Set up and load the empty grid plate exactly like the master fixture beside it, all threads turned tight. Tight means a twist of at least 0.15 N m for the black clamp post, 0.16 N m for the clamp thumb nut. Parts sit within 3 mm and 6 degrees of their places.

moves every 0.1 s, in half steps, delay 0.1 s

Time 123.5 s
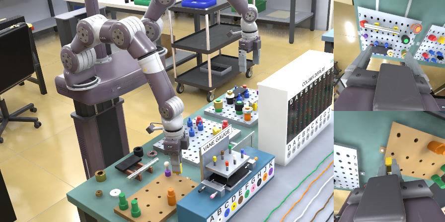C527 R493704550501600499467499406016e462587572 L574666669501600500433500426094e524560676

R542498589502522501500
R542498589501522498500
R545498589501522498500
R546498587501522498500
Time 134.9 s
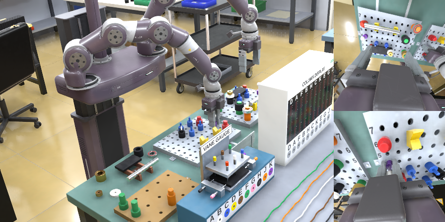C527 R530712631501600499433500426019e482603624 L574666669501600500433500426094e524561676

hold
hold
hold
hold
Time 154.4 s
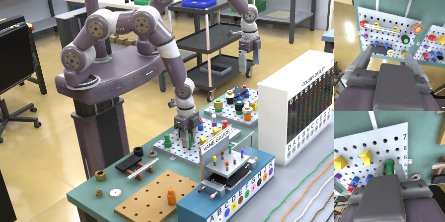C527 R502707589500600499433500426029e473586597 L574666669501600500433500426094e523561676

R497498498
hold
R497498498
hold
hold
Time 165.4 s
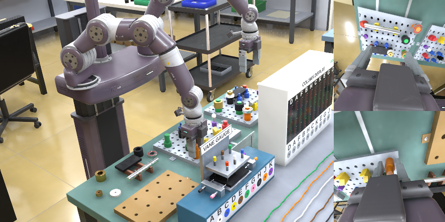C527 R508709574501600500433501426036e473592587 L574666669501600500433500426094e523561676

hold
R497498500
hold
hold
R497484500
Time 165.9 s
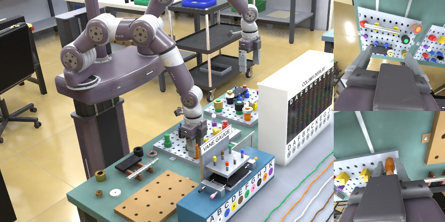C527 R508709575501600500433501426036e473592587 L574666669501600500433500426094e523561676

R497470500
R497456500
R496442499
R487432493
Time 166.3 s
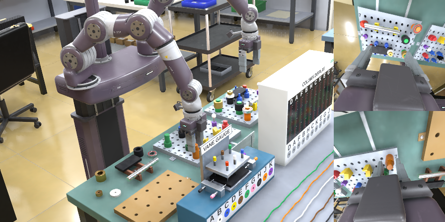C527 R508699575502600500433501426036e470584589 L574666669501600500433500426094e523561676

R479430485
R466450476
R456478469
R461494472
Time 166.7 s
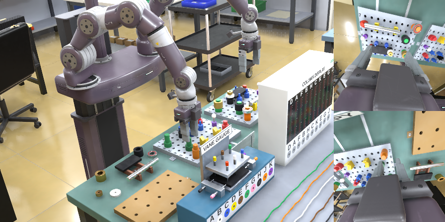C527 R501689570502600500433501426036e464575587 L574666669501600500433500426094e523561676

R472500480
R484500491
R494498498
hold
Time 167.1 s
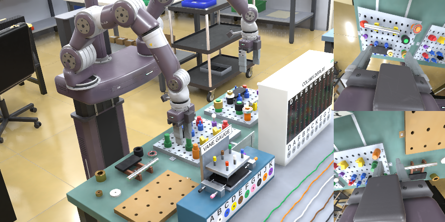C527 R498689567501600500433501426036e462574585 L574666669501600500433500426094e524561676

hold
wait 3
R497498498
hold
hold
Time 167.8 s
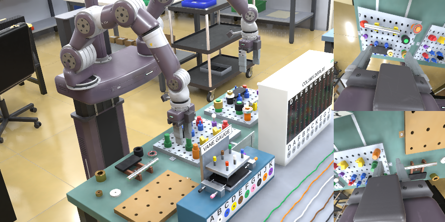C527 R498689567501600500433501426036e462574585 L574666669501600500433500426094e524561676

hold
B497503500
B490510500
R498498503 B480520500
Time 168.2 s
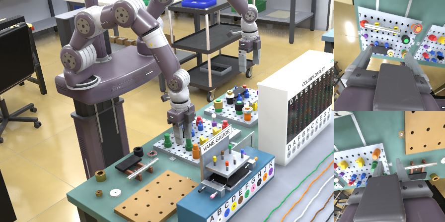C527 R498690568501600501433501426036e462574587 L574666671501600500433501426094e523561679

R499496509500500500500 B470530500
B463536500
B460539501
R499498502 B461539501
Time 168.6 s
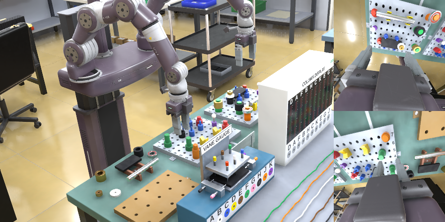C527 R496689591501600500433501426036e461574609 L572665694501600500433500426094e522560700

B465535500
B472528500
B480519500
B491509500
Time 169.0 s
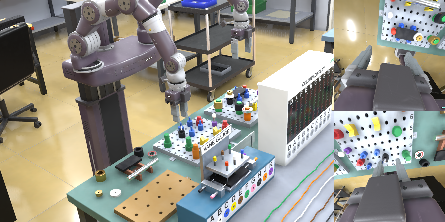C527 R496689610501600500433501426036e460574627 L571666713501600500433500426094e521561718

hold
hold
hold
hold
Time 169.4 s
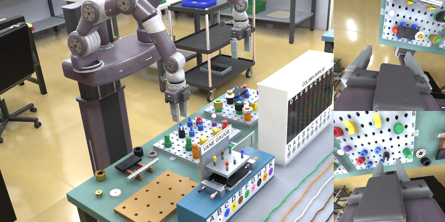C527 R496690609501600501433501426036e460574627 L571666711501600500433501426094e521561719

hold
hold
hold
hold
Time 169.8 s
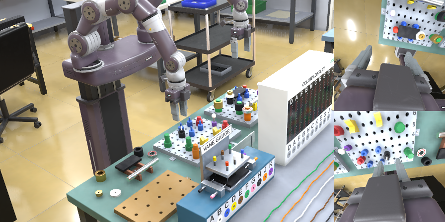C527 R496689610501600500433501426036e460574627 L571666713501600500433500426094e521561719

hold
R484500491500488500527
R467500481500476500500
R450502467500462500500
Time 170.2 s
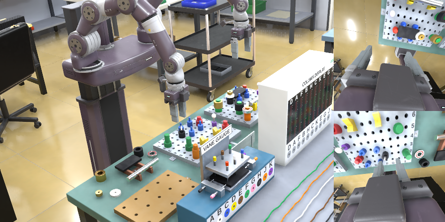C527 R493689608501600501440501420063e458574626 L572666712501600500433500426094e521561719

R437504455500448500500
R427506448500440500500
R420508443500436500500
R417508441500432500500
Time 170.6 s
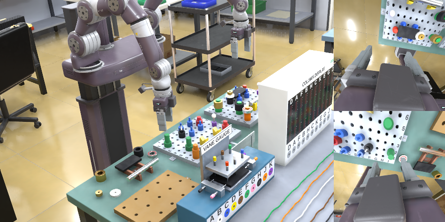C527 R477691596501600501481501402063e450573617 L571666712501600500433500426094e521561719

R416508442498430499500
R418510443497432500500
R418514443499432502500
R420522443500432500500
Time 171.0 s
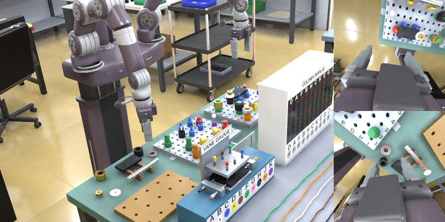C527 R459694583500600501533501406063e440574608 L571666712501600500433500426094e521561719

R425530444498432499500
R437540455497440500500
R452546468497452500500
R472542480497472500500
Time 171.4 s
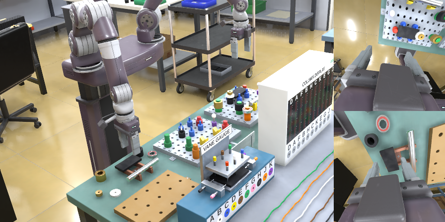C527 R446702573501600501571500430063e433581598 L571665712501600500433500426094e521561719

R487532493
R496516499
hold
hold
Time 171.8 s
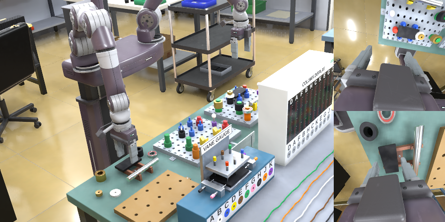C527 R444707572500600500574500432063e433585596 L571666712501600500433500426094e521561719

hold
R498498499500498500500
R498506499
R498520499498498499500
R500526500
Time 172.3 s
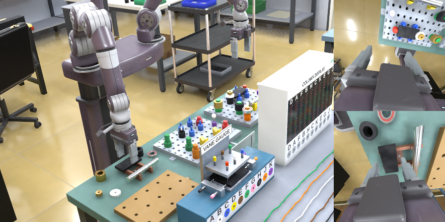C527 R444708572500600500574500433063e433587595 L571665712501600500433500426094e521561719

R499524502
R499516502
hold
R497500500
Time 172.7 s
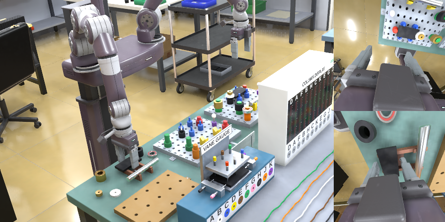C527 R444713572500600500575499433063e434590594 L571666712501600500433500426094e521561719

R496500502498500499480
hold
R499498502500500500500
hold
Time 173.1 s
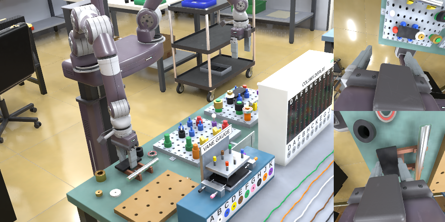C527 R444713572501600499575499433046e433590594 L571665712501600500433500426094e521561719

R500498500500500500496
hold
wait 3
R498498503
hold
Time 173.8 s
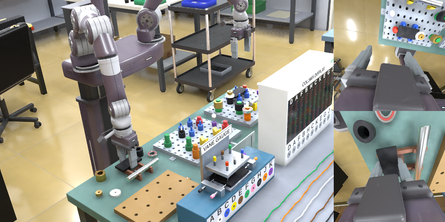C527 R444713572501600499575499433046e433590594 L571665712501600500433500426094e521561719

R499498502
hold
hold
R500478503
R507458507
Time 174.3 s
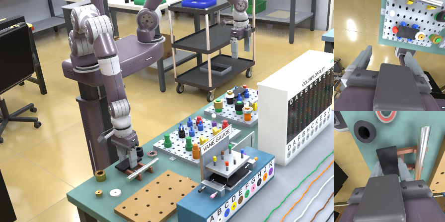C527 R445711572501600499575499433046e433588595 L571666712501600500433500426094e521561719

R524446522
R543442540
R561452556
R574466565500500503500
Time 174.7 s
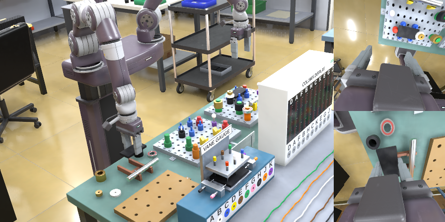C527 R456699582500600498574499433046e438578604 L571665712501600500433501426094e521561719

R579478571
R581486573
R581492573501502498500
R581496573
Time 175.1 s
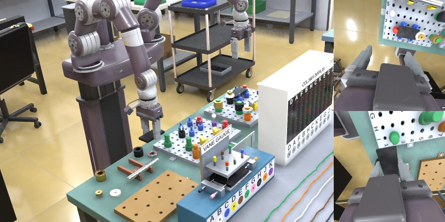C527 R472696596499600498574499433046e450575616 L571666712501600500433500426094e521561719

R581498573500500500500
R582500574
R582500574
R581500573501500498500
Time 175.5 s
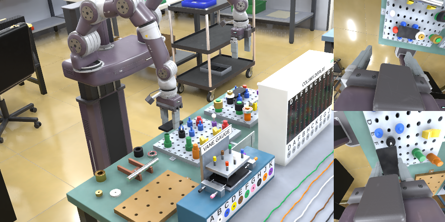C527 R490696612498600497574499433046e461578628 L571666712501600500433500426094e521561719

R575504566
R564510555
R544518539500500500500
R520522520
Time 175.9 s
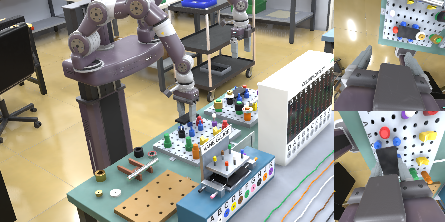C527 R504699624498600497574500433046e469583637 L571666712501600500433500426094e521561719

R507516507
hold
R497498500
hold
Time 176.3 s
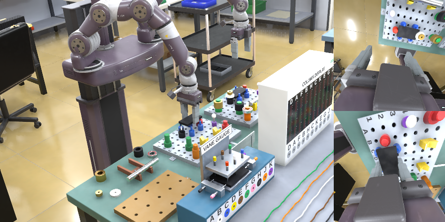C527 R506701625498600497574500433046e470585637 L571666712501600500433500426094e521561719

hold
R497502500500500497500
R497508500
R496510499
R498508499
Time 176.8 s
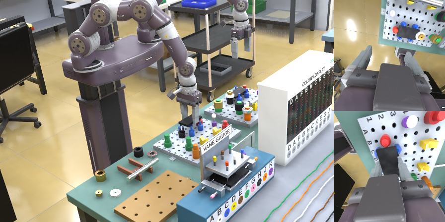C527 R506702625499600497574499433046e470586637 L571666712501600500433500426094e521561719

R498508499
R497510500
R497510500
R497508500
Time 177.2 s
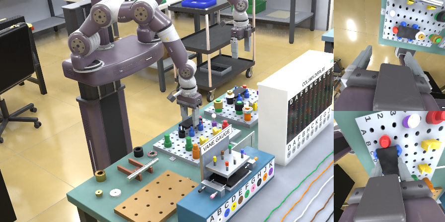C527 R506705625499600497574499433046e471588637 L571666712501600500433500426094e521561719

R497508500
R497508500501500498510
R497504500
hold
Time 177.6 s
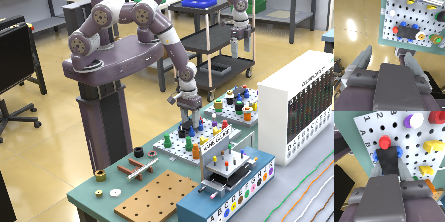C527 R505707625500600498574499433056e471589636 L571666712501600500433500426094e521561719

hold
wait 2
R495482497
R491464491
R475458470
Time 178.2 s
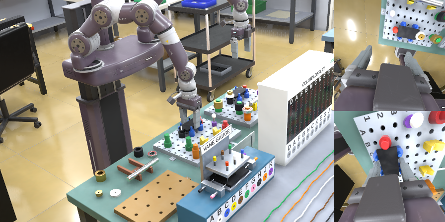C527 R505704624500600498574498433056e470586636 L571666712501600500433500426094e521561719

R458462443500500500478
R444476423
R437488416
R435494412
